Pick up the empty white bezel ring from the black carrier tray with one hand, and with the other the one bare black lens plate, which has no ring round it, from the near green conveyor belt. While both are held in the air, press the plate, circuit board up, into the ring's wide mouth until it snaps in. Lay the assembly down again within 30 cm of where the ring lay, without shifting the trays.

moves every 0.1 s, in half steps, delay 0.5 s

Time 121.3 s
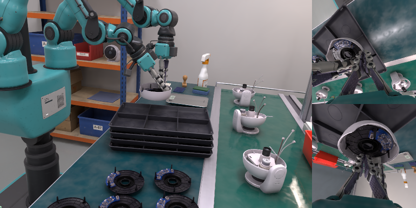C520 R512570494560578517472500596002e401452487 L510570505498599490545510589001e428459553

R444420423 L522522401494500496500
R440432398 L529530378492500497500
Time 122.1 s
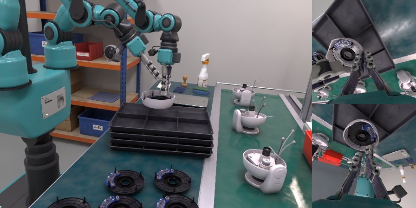C520 R502554482560578517472500596014e383446485 L513574490498599488545512589001e432464547

R456464417 L498522501
R468472438 L499510503
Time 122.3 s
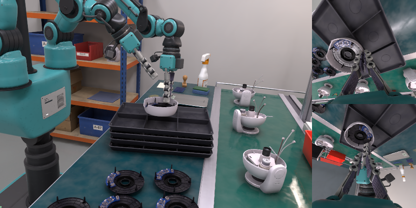C520 R498550472560578518472500596014e378444484 L515578481499599486545513588001e436469542

R480482463
hold
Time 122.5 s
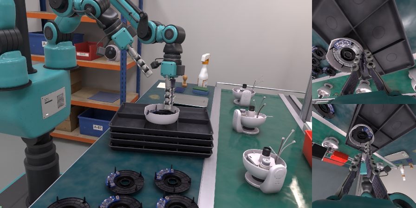C520 R493546463560578518472499596014e373444484 L516583477499599484545514588001e438473539

R496494495
hold
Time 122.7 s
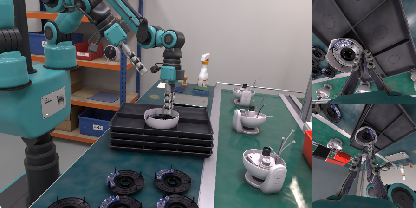C520 R489543455560578518472499596014e370443484 L516587477499599484545515588001e440475538

hold
hold
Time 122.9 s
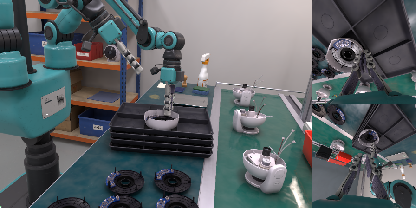C520 R486541450560578518472499596014e369443484 L516587477499599484545515588001e440475537

hold
hold
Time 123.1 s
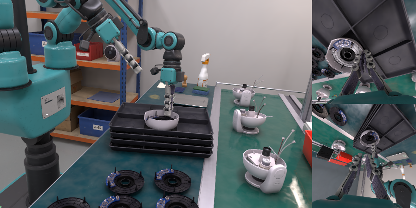C520 R486541448560578518472499596014e368443484 L516588477499599484545515588001e440476537

R500496504
hold
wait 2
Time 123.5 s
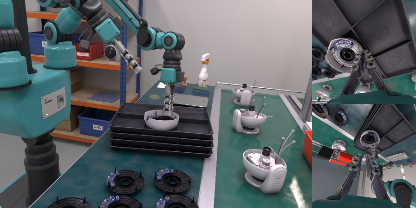C520 R486540448560578518472499596014e368443484 L516588477499599484545515588001e440476537

L499496503500500500512
hold
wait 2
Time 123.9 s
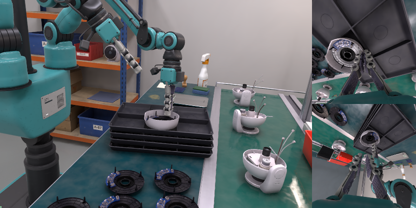C520 R486540448560578518472499596014e368443484 L516588477499599484545515588001e440476537

L499494503
L499476507
L499452512
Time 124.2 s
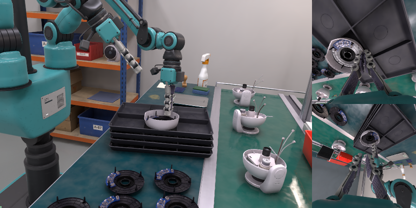C520 R486540448560578518472499596014e368443484 L516588477499599484545515588001e440476537

L501428526
L502412541500500500506
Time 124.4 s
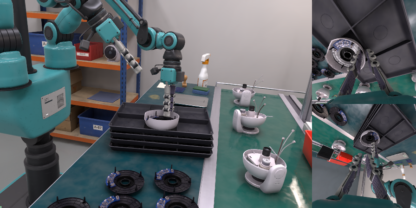C520 R486540448560578518472499596014e368443484 L516588477499599484545515588018e440476537

L505406557
L507406570500500500519
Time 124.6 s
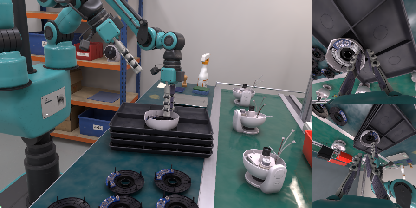C520 R486540448560578518472499596014e368443484 L516587477499599484545515588018e440476537

L507412570
L505422566500500500532
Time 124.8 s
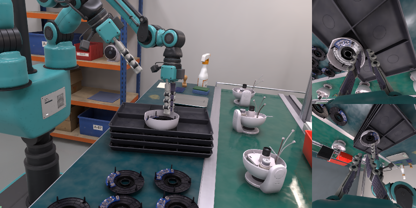C520 R486540448560578518472499596014e368443484 L516584477499599484545515588018e439474538

L502438552
L501452539
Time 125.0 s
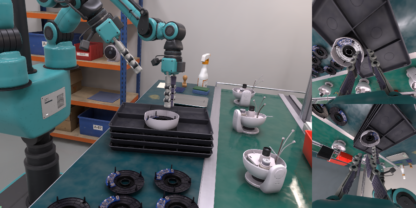C520 R486540448560578518472499596014e368443484 L517577480499599484545515588018e437471540

L500470524
hold
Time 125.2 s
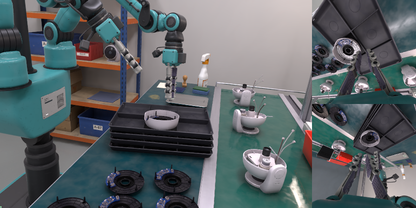C520 R486540448560578518472499596014e368443484 L517570486499599484545515588018e435467544

L499492507
hold
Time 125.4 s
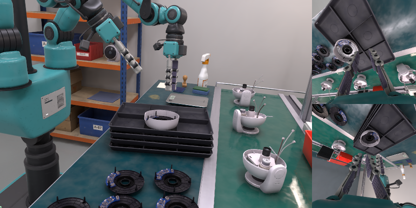C520 R486540448560578518472499596014e368443484 L518565490499599484545515588043e433464547

hold
hold
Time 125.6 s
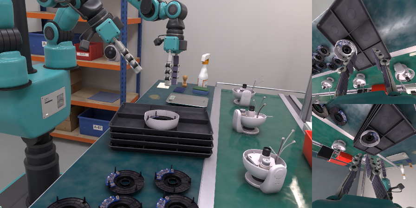C520 R486540448560578518472499596014e368443484 L518561493499599484545515588050e431462549

hold
hold
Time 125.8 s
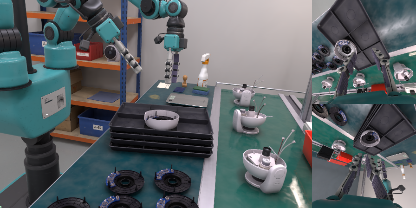C520 R486540448560578518472499596014e368443484 L518560494499599484545515588050e431461550

hold
hold
